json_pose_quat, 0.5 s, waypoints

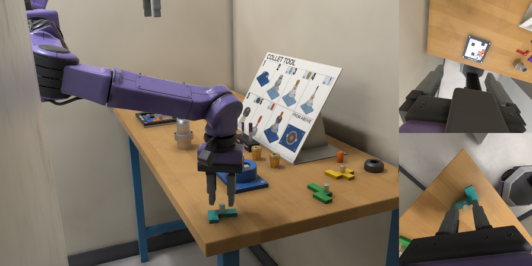R 354 -635 904, 0 0 -100, -79 62 0, 32. L 541 240 1273, 0 0 -100, 0 -100 0, 94. Base. Camera -38 -1352 1333, 41 85 -32, 89 -44 -4
{"right": {"position": [0.354, -0.635, 0.904], "rotation": [0.001, 0.438, -0.899, -0.002], "gripper": 0.032}, "left": {"position": [0.541, 0.240, 1.273], "rotation": [0.001, -1.000, -0.001, -0.001], "gripper": 0.094}, "base": [0.000, 0.000, 0.000]}

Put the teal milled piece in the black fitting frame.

{"right": {"position": [0.354, -0.635, 0.887], "rotation": [0.001, 0.439, -0.899, -0.001], "gripper": 0.024}}
